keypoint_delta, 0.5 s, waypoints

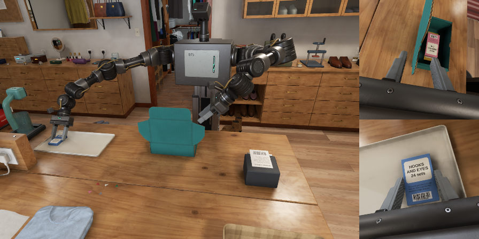R -683 617 1015, -12 74 -66, -98 0 18, 54. L 79 421 829, -69 71 14, 17 -3 98, 44. Base. Camera 638, -2 46 89, 100 3 0

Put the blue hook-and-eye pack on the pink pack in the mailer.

R503443500494499501503499499 L500500500 B500500500
